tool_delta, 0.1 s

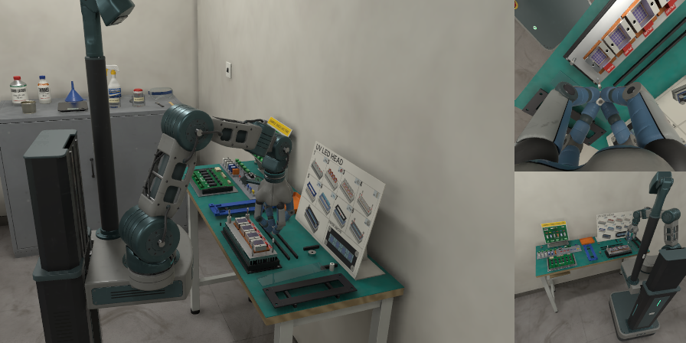R 68 655 1271, 3 99 11, 94 -7 35, 10, tips 0 -14 157, 14 0 157, 0 15 157, -15 0 157. Base. Camera 792, 1 36 93, 100 -3 0

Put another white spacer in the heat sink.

R504499503500501500490t500502499i496500498m500496498r505500498 B500500500
